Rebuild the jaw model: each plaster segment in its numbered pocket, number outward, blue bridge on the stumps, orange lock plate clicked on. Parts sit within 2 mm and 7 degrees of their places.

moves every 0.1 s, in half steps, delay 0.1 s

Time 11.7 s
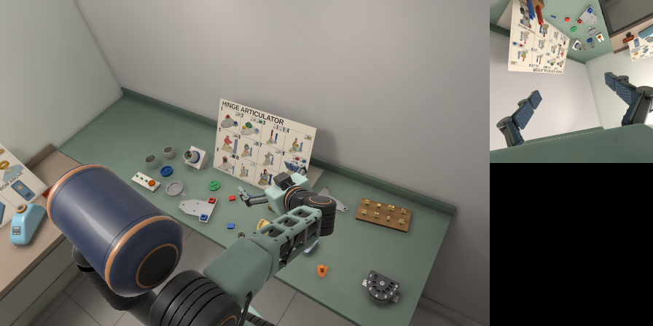C547 R483689411456543579413501451138e468616295

hold
B500501500
B501504500
B501508500
B502513500
B502517500
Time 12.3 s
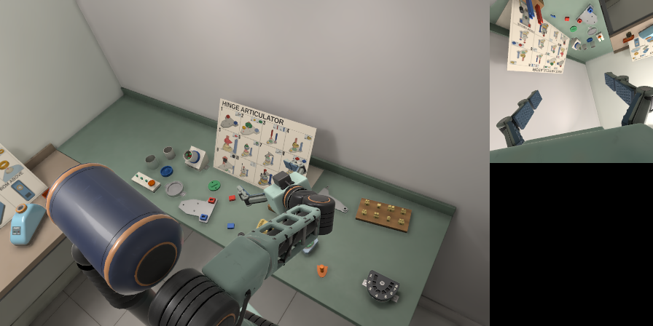C547 R483689412456543579413501451138e467616296

B503520500
B503524500
B504527500
B504529500
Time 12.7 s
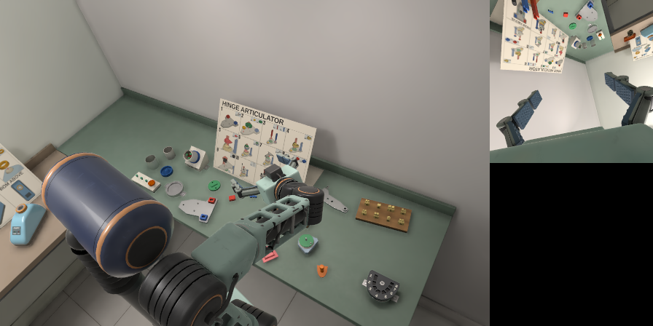C547 R478689419456543579413501451138e462616303

B505532499
B505534499
B505537500
B505538500
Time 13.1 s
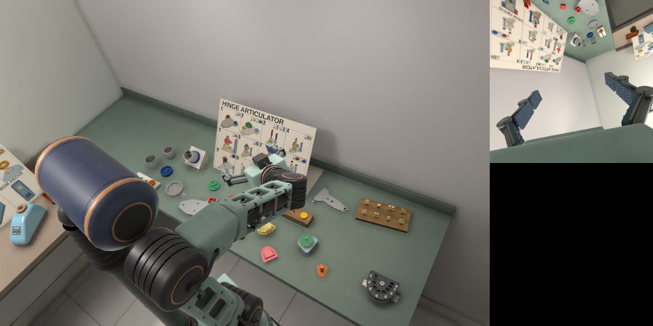C547 R470689431456543579413501451138e454616314

B506538500
B506538500
B506538500
B505537499
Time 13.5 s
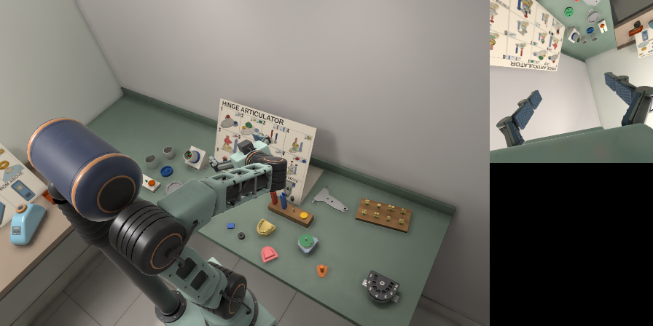C547 R460689444456543579413501451138e444616328

B505537499
B505535500
B505533500
B505531500
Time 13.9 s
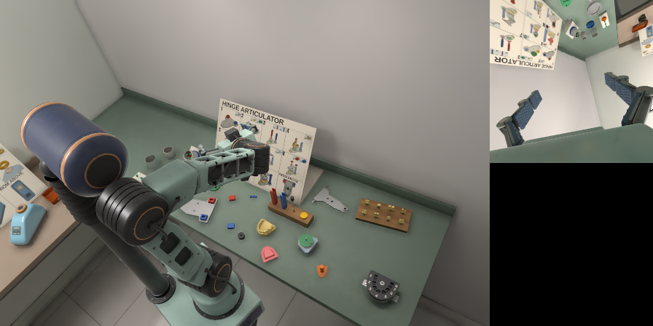C547 R451689458456543579413501451138e435616341

B504529500
B503525500
B503521500
B503518500
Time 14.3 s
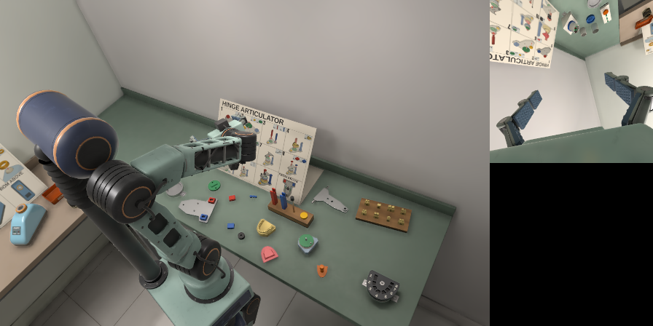C547 R444689468456543579413501451138e428616352

B502515500
B502511500
B501506500
hold
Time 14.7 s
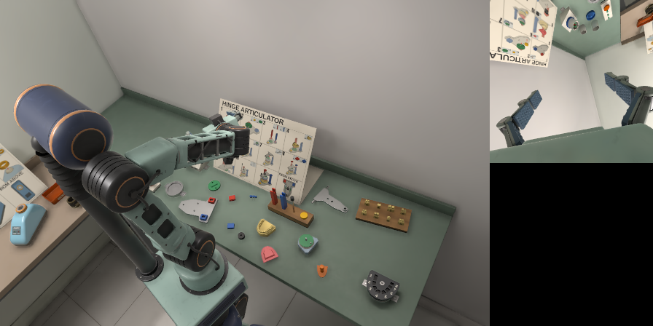C547 R440689474456543579413501451138e424616357

hold
hold
hold
hold
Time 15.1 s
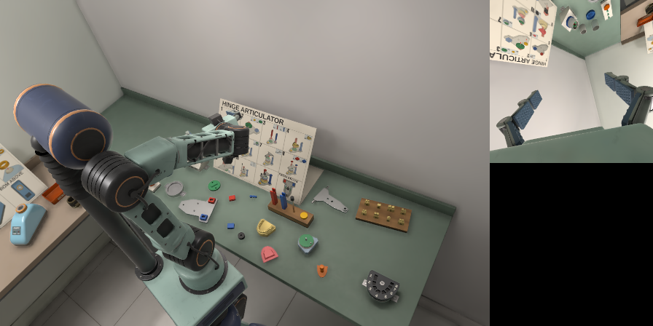C547 R440689474456543579413501451138e424616358

R500504500
R500512500e500512500
R500526500e498528499
R500538500e500540500
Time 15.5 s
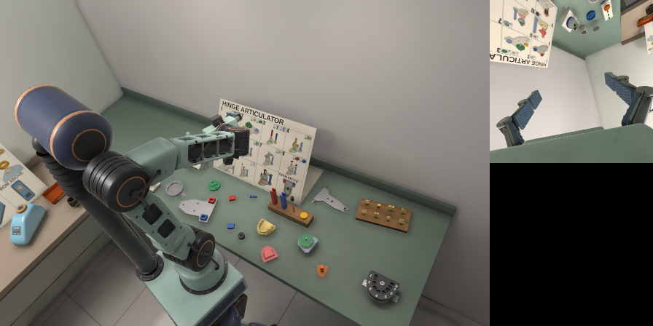C547 R440691474456543579413501451138e424617358

R500548500e502542504
R500552500e504542505
R500546500e502542501
R500542500e500542500
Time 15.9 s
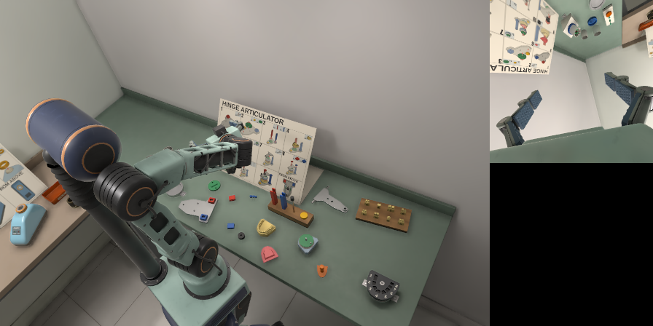C547 R440702474456543579413501451138e424626359

R500542500e500542500
R500542500e500542500
R500538500e498542499
R500540500e498542499
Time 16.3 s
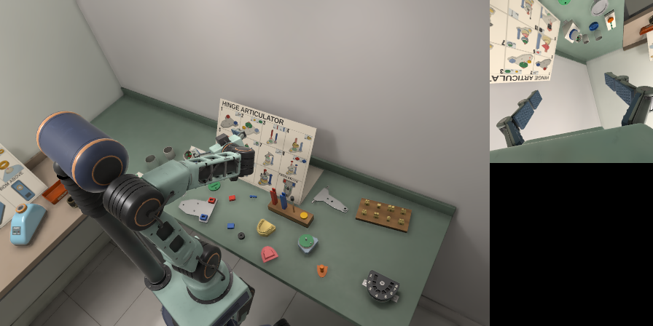C547 R440711474456543579413501451138e424635359

R500542500e500542500
R500542500e500542500
R500538500e500542497
R500530500e496544492
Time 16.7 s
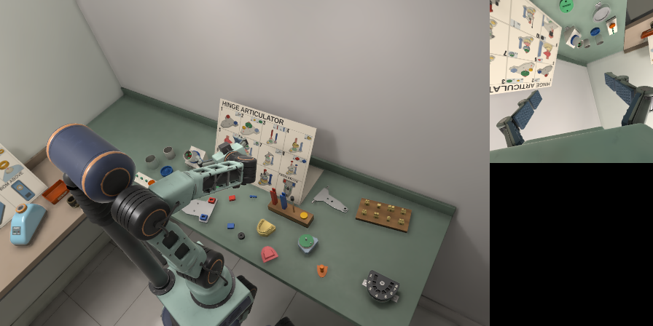C547 R440720474456543579413501451138e424644359

R500516500e496530492
hold
hold
hold
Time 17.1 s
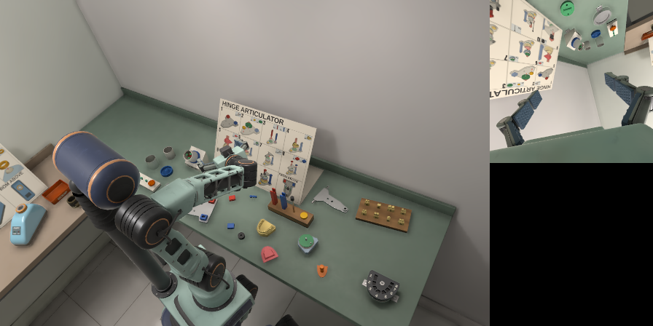C547 R440723474456543579413501451138e424651358

hold
hold
hold
Re506500495
R500500500
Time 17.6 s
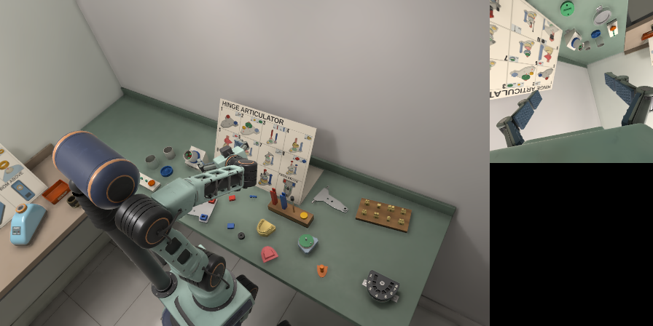C547 R440723474456543579413501451138e424650358

R500500500500500500460e513500489
R507502498500500500460e510500497
R520506493498498499460
R541512488492496494460
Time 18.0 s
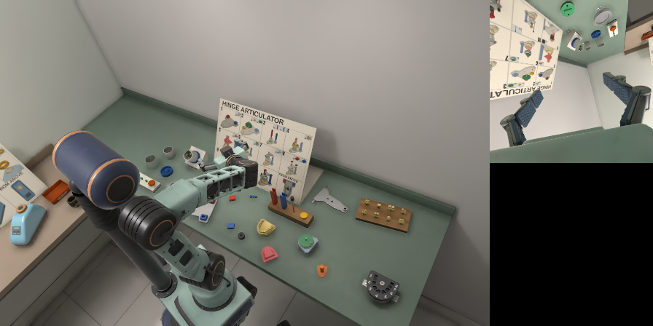C547 R441723474456543579413501451128e426650356

R563518482484494491460
R585524475477492488460
R597528472470490483460
R604530470468488479460
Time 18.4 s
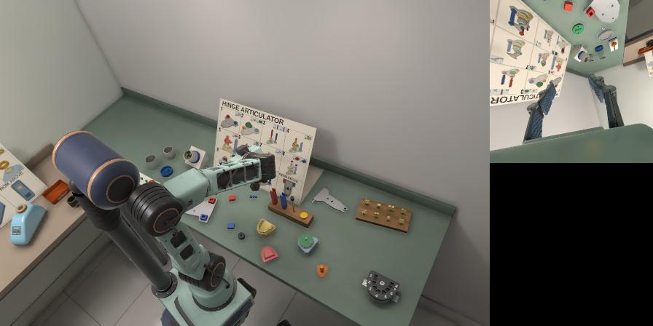C547 R456727469456557570416501446071e429649364

R602530468468488479460
R604530470468488476471
R603530471471488476500
R603530471471488476500
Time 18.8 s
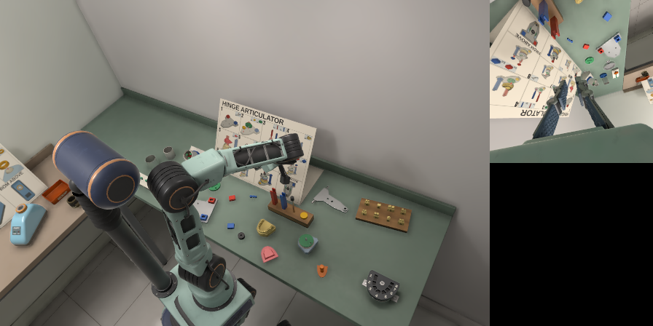C547 R478734463461578550421501438021e437649378

R603532471471488476500
R600532472472488474500
R603532471472488474500
R601532470473488473500
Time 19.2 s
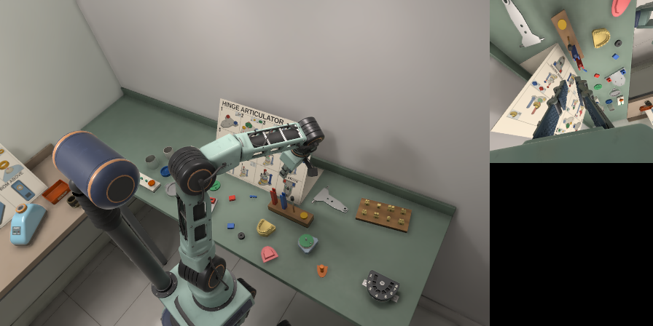C547 R501740456473592528427500431021e446652391

R600532472474488471500
R598530470474488471500
R598532470474488471500
R599534473475488469500
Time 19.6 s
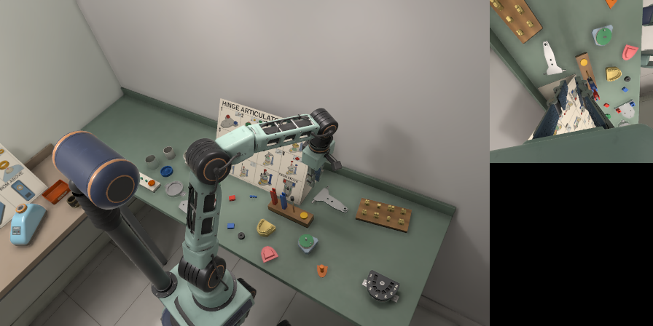C547 R523747449491599507434499425021e454657402

R597534472476488468500
R601536470476486468500
R598534470478486469500
R598534470479488467500
